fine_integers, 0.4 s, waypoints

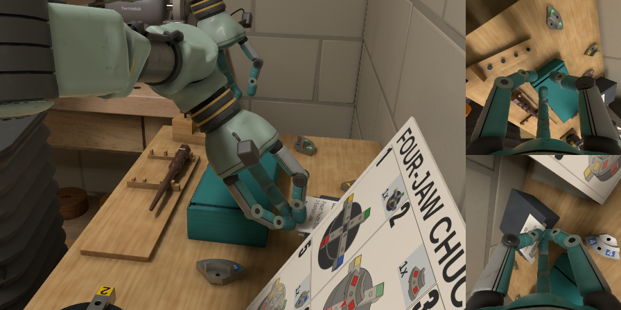R 614 -195 89, 58 -22 -79, -74 28 -62, 0, tips 0 -9 147, 6 4 146, -7 4 147. L 565 165 135, 36 -12 -93, 91 -16 37, 24, tips 0 20 146, 17 -10 147, -17 -10 147. Camera 519 -728 430, 3 90 -43, 100 -3 2
61430,-19472,8877,-15135,21876,-7559,0,0,-906,14651,595,374,14646,-650,391,14655,56475,16489,13469,21546,17830,2872,2359,0,1969,14644,1720,-981,14661,-1719,-1001,14672

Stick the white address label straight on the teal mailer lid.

61493,-19284,9205,-16414,21897,-8722,0,0,31,14212,-454,-326,13948,405,-203,13987,56474,16487,13469,21538,17824,2860,2406,0,1979,14644,1754,-1038,14653,-1745,-1029,14686
